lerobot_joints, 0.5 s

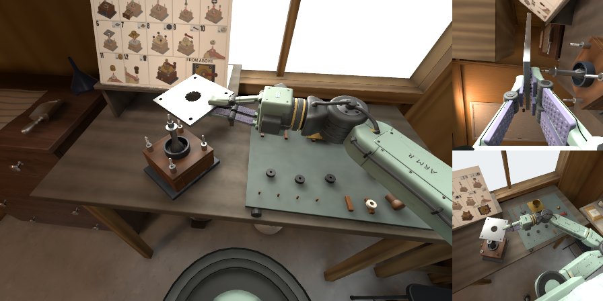R joints 92 94 -81 129 2 46 3, 582 75 238, 12 99 -3, 8 -4 -100, 7. Torso joints 621. Base. Camera 234 10 488, 66 9 -75, 13 -99 0
{"j1.pos": 92.3, "j2.pos": 94.1, "j3.pos": -80.5, "j4.pos": 129.2, "j5.pos": 2.1, "j6.pos": 45.7, "j7.pos": 3.4, "grip.pos": 6, "t1.pos": 620.7, "forward.pos": 0.0, "left.pos": 0.0, "turn_left.pos": 0.0}

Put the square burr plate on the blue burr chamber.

{"j1.pos": 89.2, "j2.pos": 91.1, "j3.pos": -82.0, "j4.pos": 137.7, "j5.pos": 3.9, "j6.pos": 33.9, "j7.pos": 4.1, "grip.pos": 0, "t1.pos": 620.9, "forward.pos": 0.0, "left.pos": 0.0, "turn_left.pos": 0.0}
